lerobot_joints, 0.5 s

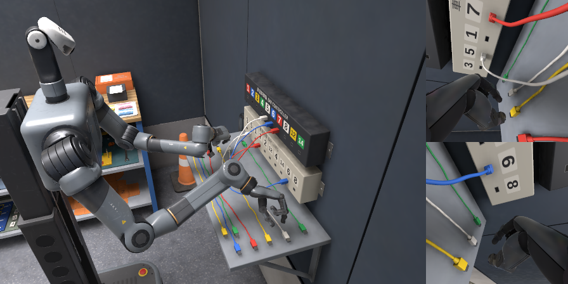R joints 20 18 -18 87 -30 -74 25, 647 -331 88, 7 -61 -79, 97 -15 19, 11, tips 17 27 124, 25 65 125, 6 44 75, -13 40 67. L joints 23 13 -33 85 -34 -87 37, 618 215 62, 3 62 -79, -97 -17 -17, 10, tips 17 -28 123, 25 -65 125, 6 -44 75, -13 -40 66. Torso joints 706. Base. Camera 275 -961 870, 21 81 -55, 96 -28 -4
{"right_j1.pos": 20.3, "right_j2.pos": 17.6, "right_j3.pos": -18.0, "right_j4.pos": 87.3, "right_j5.pos": -30.2, "right_j6.pos": -74.4, "right_j7.pos": 24.7, "right_grip.pos": 11, "right_thumb_x.pos": 17.0, "right_thumb_y.pos": 27.5, "right_thumb_z.pos": 123.6, "right_index_x.pos": 25.2, "right_index_y.pos": 65.3, "right_index_z.pos": 124.9, "right_middle_x.pos": 5.6, "right_middle_y.pos": 44.3, "right_middle_z.pos": 74.6, "right_ring_x.pos": -13.1, "right_ring_y.pos": 40.2, "right_ring_z.pos": 66.7, "left_j1.pos": 23.0, "left_j2.pos": 13.0, "left_j3.pos": -33.3, "left_j4.pos": 84.9, "left_j5.pos": -34.1, "left_j6.pos": -86.6, "left_j7.pos": 36.9, "left_grip.pos": 11, "left_thumb_x.pos": 16.7, "left_thumb_y.pos": -27.5, "left_thumb_z.pos": 123.4, "left_index_x.pos": 25.2, "left_index_y.pos": -65.2, "left_index_z.pos": 124.7, "left_middle_x.pos": 5.6, "left_middle_y.pos": -43.8, "left_middle_z.pos": 74.6, "left_ring_x.pos": -13.1, "left_ring_y.pos": -40.2, "left_ring_z.pos": 66.5, "t1.pos": 706.4, "forward.pos": 0.0, "left.pos": 0.0, "turn_left.pos": 0.0}

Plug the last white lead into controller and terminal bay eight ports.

{"right_j1.pos": 30.6, "right_j2.pos": 13.9, "right_j3.pos": -19.2, "right_j4.pos": 65.3, "right_j5.pos": -33.7, "right_j6.pos": -72.9, "right_j7.pos": 36.4, "right_grip.pos": 11, "right_thumb_x.pos": 17.2, "right_thumb_y.pos": 26.9, "right_thumb_z.pos": 123.2, "right_index_x.pos": 25.2, "right_index_y.pos": 64.8, "right_index_z.pos": 125.0, "right_middle_x.pos": 5.6, "right_middle_y.pos": 44.4, "right_middle_z.pos": 74.0, "right_ring_x.pos": -13.4, "right_ring_y.pos": 40.0, "right_ring_z.pos": 65.9, "left_j1.pos": 37.5, "left_j2.pos": 12.1, "left_j3.pos": -38.1, "left_j4.pos": 63.7, "left_j5.pos": -26.6, "left_j6.pos": -87.7, "left_j7.pos": 48.8, "left_grip.pos": 11, "left_thumb_x.pos": 16.8, "left_thumb_y.pos": -27.1, "left_thumb_z.pos": 123.4, "left_index_x.pos": 25.1, "left_index_y.pos": -65.3, "left_index_z.pos": 124.7, "left_middle_x.pos": 5.6, "left_middle_y.pos": -43.8, "left_middle_z.pos": 74.7, "left_ring_x.pos": -13.3, "left_ring_y.pos": -40.2, "left_ring_z.pos": 66.2, "t1.pos": 707.1, "forward.pos": -0.2, "left.pos": 0.0, "turn_left.pos": 0.0}
